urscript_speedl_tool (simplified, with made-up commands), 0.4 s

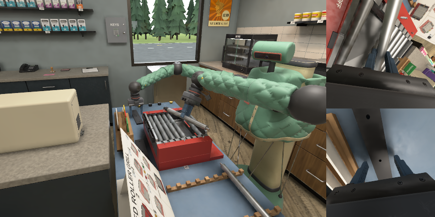R -206 581 1242, 0 100 -1, 94 0 34, 70. L 115 414 854, -38 88 -30, -69 -48 -54, 24. Base. Camera 613, 0 40 92, 100 0 0

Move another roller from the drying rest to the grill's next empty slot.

right: speedl(in_tool([0.000, 0.000, 0.000, 0.00, 0.00, 0.00]), a=5)
right: rq_move(93)
left: speedl(in_tool([-0.109, -0.075, 0.034, -0.16, -0.43, 0.70]), a=5)
left: rq_move(255)
set_base([0.000, 0.000, 0.000])
